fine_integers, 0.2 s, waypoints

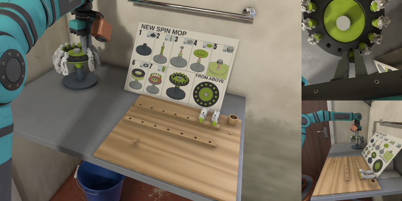R 841 176 176, 0 1 -100, 95 -32 0, 13. Camera 53 -305 545, 80 20 -56, 28 -96 7
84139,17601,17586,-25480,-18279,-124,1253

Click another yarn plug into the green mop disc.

84219,17754,15814,-25360,-18195,-485,40
